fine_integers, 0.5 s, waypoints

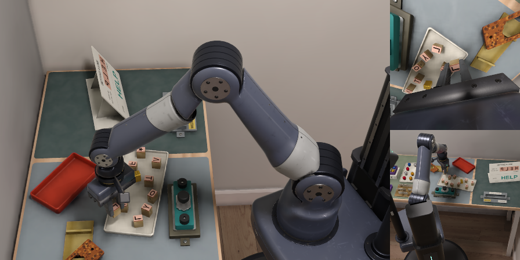R 475 -231 74, 0 0 -100, 94 34 0, 23. Base. Camera 670 630 1252, -30 -63 -72, -91 42 2
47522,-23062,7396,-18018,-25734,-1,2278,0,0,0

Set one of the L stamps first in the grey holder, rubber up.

34985,-36993,11037,-20849,-23414,-105,1296,1,9,0
